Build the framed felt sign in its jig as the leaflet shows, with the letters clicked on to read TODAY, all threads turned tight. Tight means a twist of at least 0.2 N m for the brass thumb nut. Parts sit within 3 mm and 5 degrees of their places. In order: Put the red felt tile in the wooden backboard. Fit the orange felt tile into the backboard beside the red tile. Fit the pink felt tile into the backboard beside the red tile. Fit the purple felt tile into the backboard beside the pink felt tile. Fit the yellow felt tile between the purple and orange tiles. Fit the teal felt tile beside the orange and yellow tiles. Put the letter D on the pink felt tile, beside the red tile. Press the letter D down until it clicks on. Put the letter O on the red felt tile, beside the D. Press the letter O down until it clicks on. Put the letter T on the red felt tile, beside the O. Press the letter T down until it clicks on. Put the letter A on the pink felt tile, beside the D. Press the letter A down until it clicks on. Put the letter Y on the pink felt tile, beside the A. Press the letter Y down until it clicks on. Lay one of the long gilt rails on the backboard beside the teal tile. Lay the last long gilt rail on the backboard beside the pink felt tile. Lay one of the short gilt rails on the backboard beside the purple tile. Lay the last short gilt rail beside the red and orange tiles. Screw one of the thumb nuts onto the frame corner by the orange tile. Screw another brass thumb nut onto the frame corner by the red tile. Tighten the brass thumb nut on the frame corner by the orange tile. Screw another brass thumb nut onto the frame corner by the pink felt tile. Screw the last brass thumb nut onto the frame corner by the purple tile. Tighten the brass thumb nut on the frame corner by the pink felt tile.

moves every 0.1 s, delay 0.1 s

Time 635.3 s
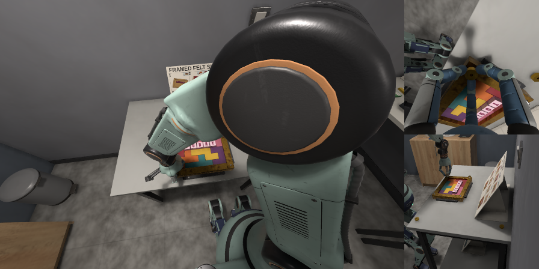C557 R472649298500600500502500600021t500481646i516508645m484508645e519516277

R501500500500558500500
R500500500500557500500
R500500500500558501500
R500500500500558501500
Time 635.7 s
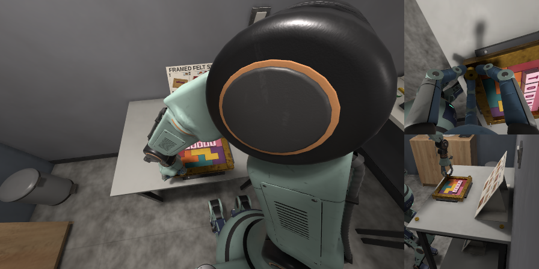C557 R472649298500600500578500562021t500481646i515508645m483508645e519516277

R500500500499559500500
R500501500499554500500
R500500500500534500500
R500500500
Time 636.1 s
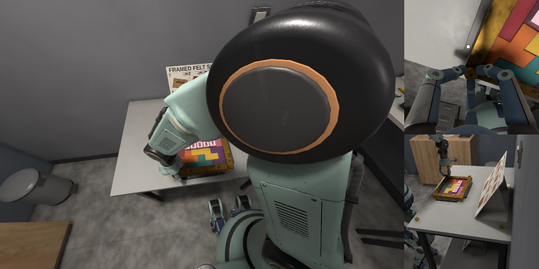C557 R472649298500600500599500486021t500481646i515509645m483508645e519516277

R500500500500502500500
R500500500i491496496m508495497
hold
R500500500500499500500t500505498i493497497m506496498
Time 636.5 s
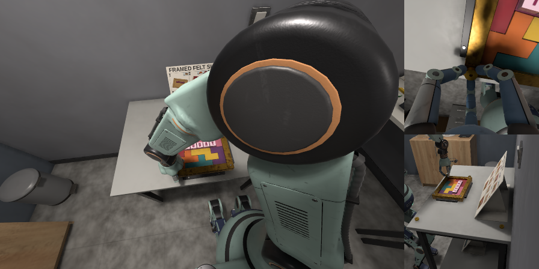C557 R472649298500600500598500481021t500481646i515509645m483508646e519516277

R500500500500494500500t500502499i498499499m502498499
R500500500500489500500t500499500i501500500m499500500
R500499500500487500500t500498500i502501500m498501500
R500499500500485500500
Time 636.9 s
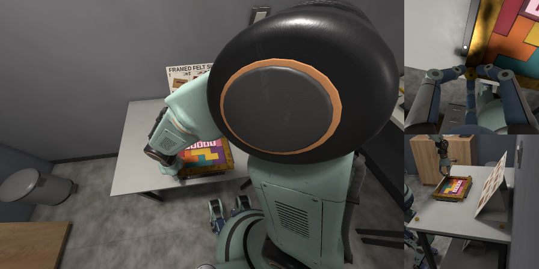C557 R472649298500600500600500493024t500480646i516510646m481508646e519516277

R500498499500474500500
R500498499501462500500
R500499500501452500500
R500500500500444500500
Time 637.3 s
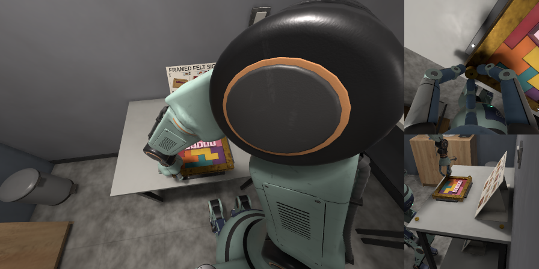C557 R472648298500600500596500529026t500479646i517510646m481509646e519516277

R500500500500441499500
R500500500501442499500
R500500500500441500500
R500500500500441500500
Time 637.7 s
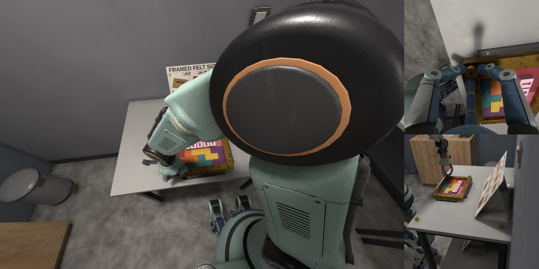C557 R472648298500600501529499596026t500479646i517511646m481509646e519516277

R500500500500442500500
R500500500500440500500
R500500500500441500500i499499499
R500500500501441500500
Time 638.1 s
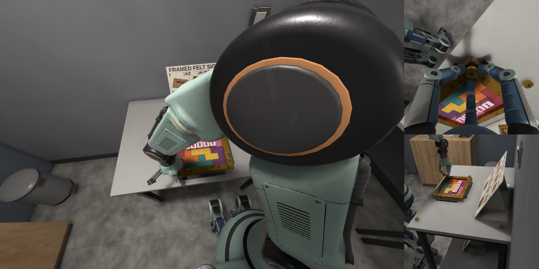C557 R472648298500600500444500583027t500479646i517511646m481509646e520516277

R500500500501441500500i499498499
R500500500500441499500
R500500500500440499500
R500500500501440500500
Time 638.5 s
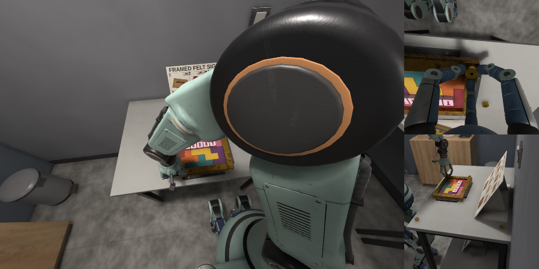C557 R472648298500600500402500519026t500479646i517510645m481509646e519516277

R500500500501441500500
R500500500500442500500
R500500500500441500500
R500500500501442500500i499499500
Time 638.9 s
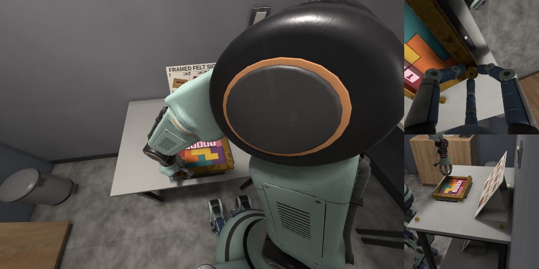C557 R472648298500600500424500434026t500479646i517510645m481509646e519516277

R500500500501441500500
R500500500501441499500
R500500500501441499500i499499500
R500501500500440500500
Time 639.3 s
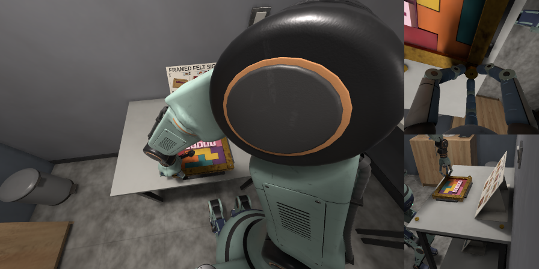C557 R472648298500600500503500400026t500479646i517510645m481509646e519516277

R500501500500441500500
R500500501500446500500
R500500500500466500500
R500500500500488500500
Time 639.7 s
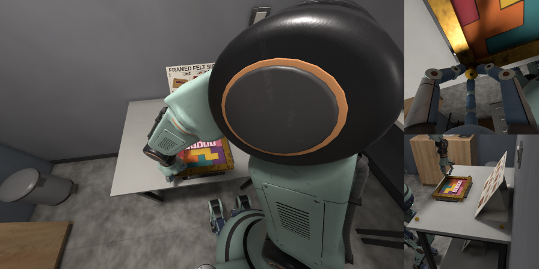C557 R472648298500600500579500439026t500479646i517510646m481509646e519516277

hold
hold
R500500500500506500500t500503501i501501501m504500501
R500500500500512500500i502501501
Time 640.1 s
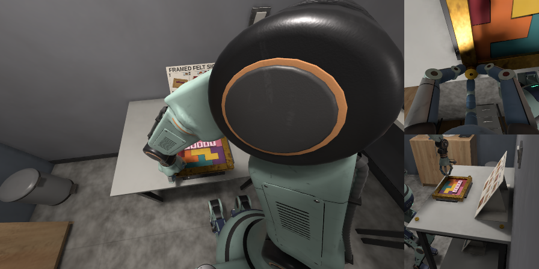C557 R472648298500600500584500446026t500479646i517510646m481509646e519516277

R500500500500513500500t500504501m505499501
R500501500500515500500t500502499i498499499m503499498
R500501500500526500500t500504497i494496497m506496496
R500500500500538500500t500505497i493496497m506495496
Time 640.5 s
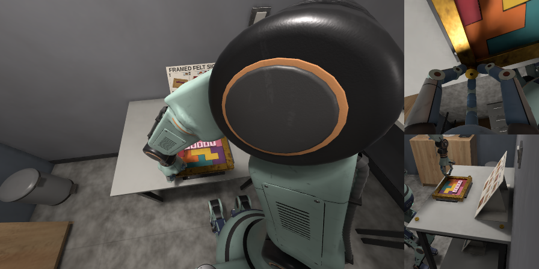C557 R472648298500600500573500432024t500481647i518510646m484510648e519516277

R500500500500549500500m505494497
R500500501500556500500t500506498i493497498m506493497
R500500501500559500500t500507497i492497497m507493496
R500500500500559500500i492496496m508492495
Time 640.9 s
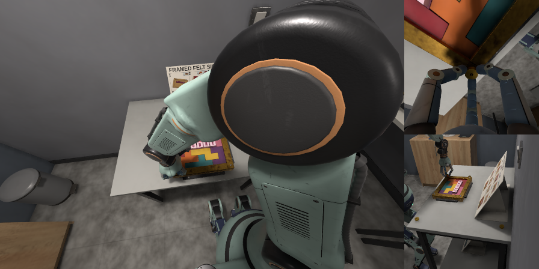C557 R472649298500600500500500400021t500482646i516509646m484510646e519516277

R500500500499558500500t500507497i491495496m509491495
R500500500499559501500
R500500500500560500500i492495496
R501499500500558500500
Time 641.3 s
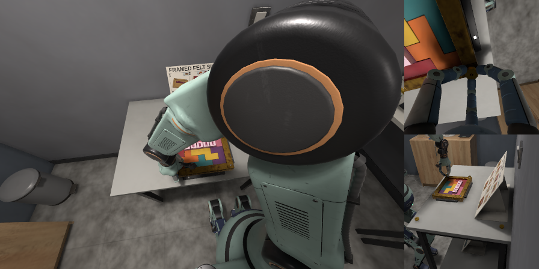C557 R472649298500600500422500437021t500482646i516509646m484509646e519516277

R501500500500559500500
R501500500499559500500
R500500500499559500500
R500500500500559500500
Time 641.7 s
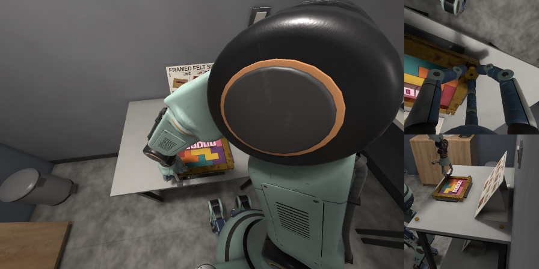C557 R472649298500600500401500511021t500482646i516509645m484509646e519516277

R500500500500559500500
R501500500500560501500m508491495
R501500500500559501500
R500500500499558500500
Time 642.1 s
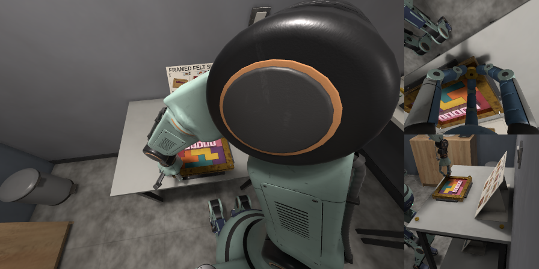C557 R472649298500600500447500585021t500482646i516509645m484509646e519516277

R500500500499560500500
R500500500500560500500
R500500500500558500500
R500500500500559501500
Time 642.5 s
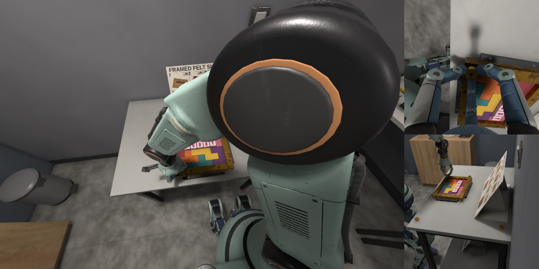C557 R472649298500600500533500595021t500481646i516509645m484508646e519516277

R500500500500558501500
R500500500500559500500
R500500500500559500500
R500500500500556500500
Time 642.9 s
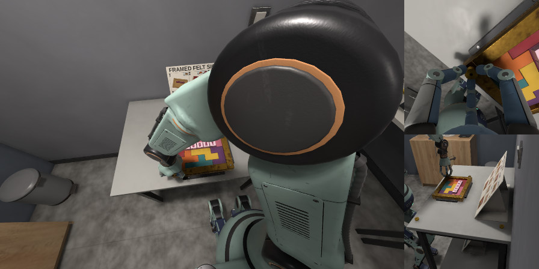C557 R472649298500600500597500523021t500481646i516509645m484508646e519516277

R500499500500534500500
R499500500500511500500t500508496m507491495
Rt500507497i494497498m506492496
Rt500506498i496498499m505494497
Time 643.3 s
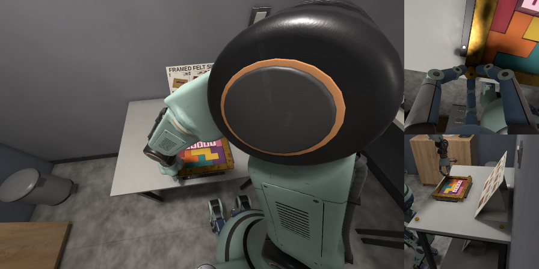C557 R472649298500600500598500481021t500481646i515509645m484508646e519516277

R500499500500499500500t500504498m504495497
R500500501500494500500t500502499i499499499m502498499
R500500501500489500500t500499500i501500500m499500500
R499499500500487500500t500497500i503501500m498501500
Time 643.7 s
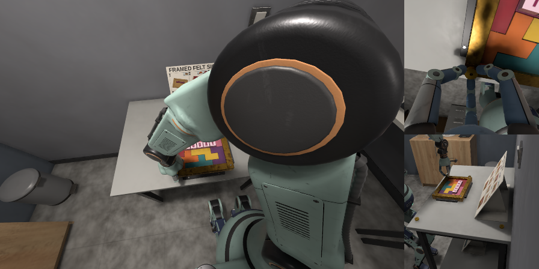C557 R472649298500600500599500485022t500481646i516510646m483508646e519516277

R499499500500485500500
R500500501500474500500
R500500501500462500500
R500500500500454500500
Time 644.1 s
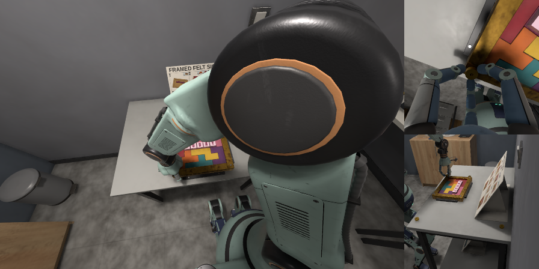C557 R471648298500600500599500513027t500478646i518511646m480509647e519516277

R500500500500449500500
R500500500500446500500i499500500
R500500500501445500500
R500500500501446500500i501500500m499502500
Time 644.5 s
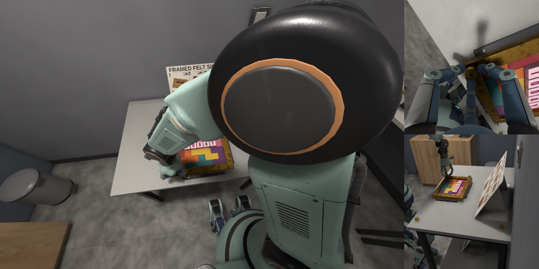C557 R471648298500600500555500584027t500478646i518511646m481509646e519516277

R500500500500445500500t500499500i502501500
R500500500500445499500m499502500
R500500500500445499500
R500500500500446500500
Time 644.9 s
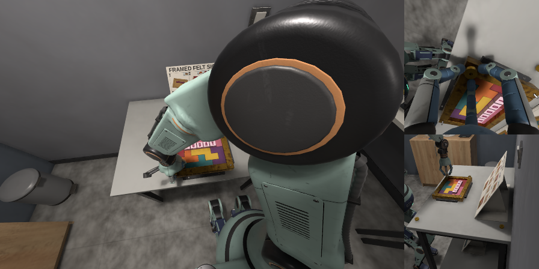C557 R471648298500600500485500599030t500477646i519511646m480511646e519516277

R500500500500446500500
R500500500500445500500
R500500500500445500500
R500500500501446500500
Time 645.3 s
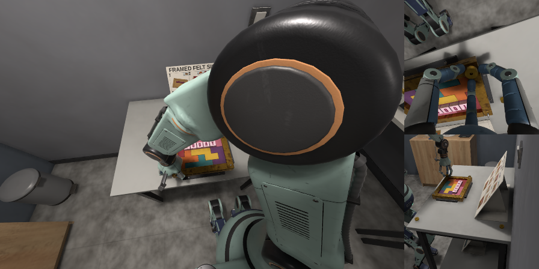C557 R471648298500600500417500555030t500477646i520512646m480511646e519516277

R500500500501446500500
R500500500500446500500
R500500500500445500500
R500500500501446500500
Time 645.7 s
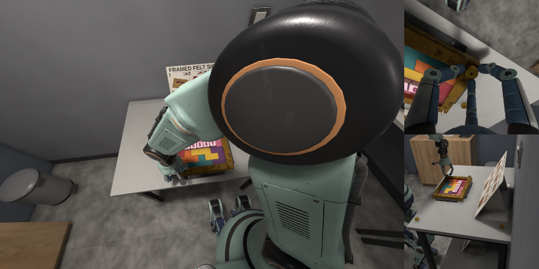C557 R471648298500600500403500476030t500477646i520512646m480511646e519516277

R500500500501445500500
R500500500501445499500
R500500500500445499500
R500500500500446500500
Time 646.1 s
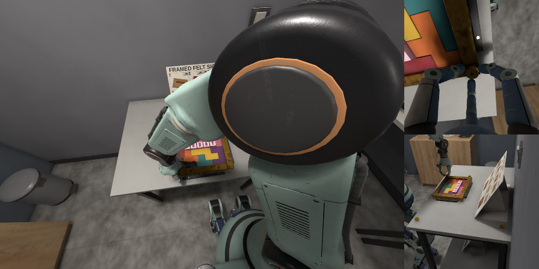C557 R471648298500600500452500412030t500477646i520512646m480511646e519516277

R500500500501446500500
R500500500501445500500
R500500500500446500500
R500500500500446500500
